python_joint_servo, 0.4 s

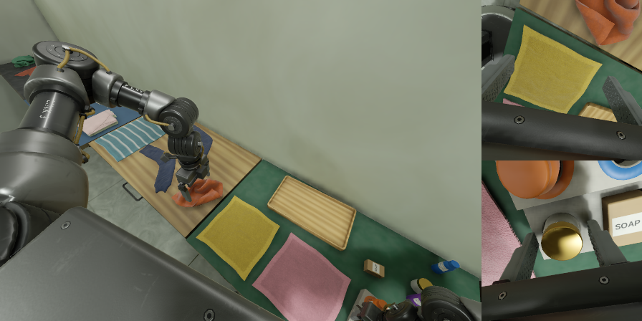R joints 58 50 -118 115 -46 -38 -15, 279 -325 41, -1 1 -100, -35 -94 0, 62. L joints 102 49 -124 127 -66 -8 74, 400 330 260, 0 0 -100, 100 0 0, 110. Torso joints 921. Base. Head 25 48. Camera 122 33 815, 61 28 -75, 42 -91 0
right.servo_j([1.011, 0.880, -2.055, 2.008, -0.804, -0.664, -0.268])
right.gripper.move(0.062)
left.servo_j([1.777, 0.860, -2.158, 2.215, -1.146, -0.142, 1.284])
left.gripper.move(0.110)
torso.move(0.921)
base.move(0.000, 0.000, 0.000)
head.move(0.429, 0.841)

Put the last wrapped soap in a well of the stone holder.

right.servo_j([1.098, 0.912, -2.042, 2.129, -0.933, -0.656, -0.147])
